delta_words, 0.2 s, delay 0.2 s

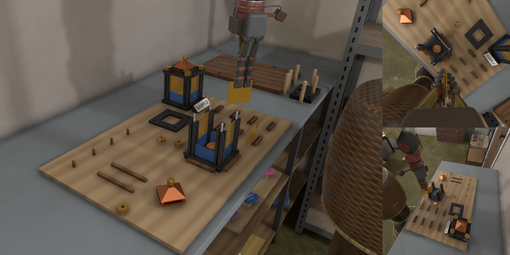R 148 333 835, 0 100 1, -30 -1 95, 2. Camera 546, 2 50 87, 100 -5 0

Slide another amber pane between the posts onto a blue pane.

R left 47 up 62 near 52 cw 18 close 2
